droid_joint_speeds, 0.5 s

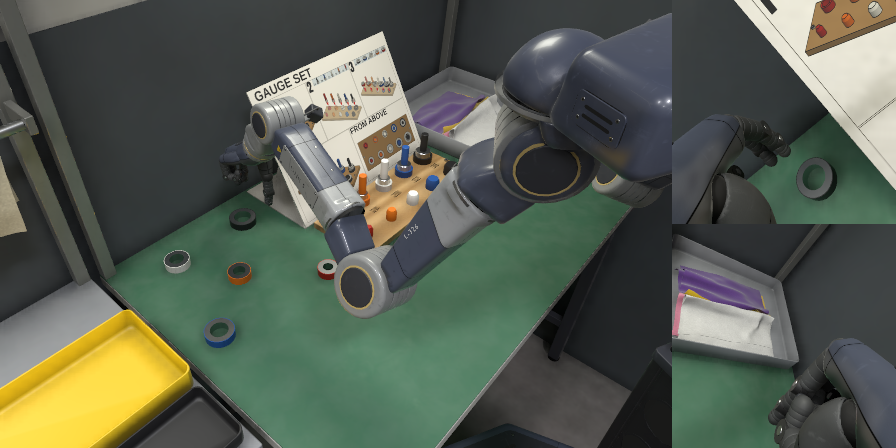R joints -11 37 40 122 -4 -113 -31, 450 -298 1092, 9 0 -100, 100 -4 9, 0, tips 21 44 80, 17 48 124, 6 43 74, -10 40 66, -22 39 60. L joints 55 38 -38 82 19 -74 8, 552 446 959, 2 0 -100, -93 -37 -2, 74, tips 15 -2 125, 24 -91 125, 6 -91 125, -10 -40 66, -22 -39 60. Torso joints 663. Base. Camera -311 602 1602, 71 -27 -65, -36 -93 0

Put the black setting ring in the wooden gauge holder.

[0.00, 0.00, 0.00, 0.01, 0.00, 0.00, 0.00, 1.00, 0.000, 0.000, 0.000, 0.000, 0.000, 0.000, 0.000, 0.000, 0.000, 0.000, 0.000, 0.000, 0.000, 0.000, 0.000, -0.17, 0.14, 0.00, -0.63, 0.04, 0.45, 0.00, 0.22, 0.000, 0.000, 0.000, 0.000, 0.000, 0.000, 0.000, 0.000, 0.000, 0.000, 0.000, 0.000, 0.000, 0.000, 0.000, 0.001, 0.000, 0.000, 0.000]
